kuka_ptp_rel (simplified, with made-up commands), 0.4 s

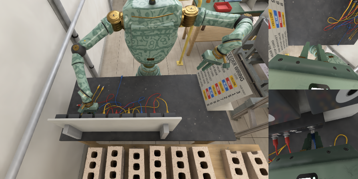R joints 76 56 -98 71 83 -40 37, 603 -436 83, 52 1 -85, 0 -100 -1, 13. L joints 90 77 -73 121 143 -106 76, 371 293 314, -1 -34 -94, -5 -94 34, 26. Torso joints 375. Base. Camera 894 -73 969, -51 -6 -86, 0 100 -7

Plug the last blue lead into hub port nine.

R: PTP_REL {A1 -0.02, A2 -0.93, A3 0.37, A4 -1.69, A5 1.26, A6 -0.19, A7 -1.44}
R: GRIP(0.4)
L: PTP_REL {A1 -0.01, A2 -0.04, A3 -0.01, A4 -0.08, A5 0.00, A6 -0.02, A7 -0.03}
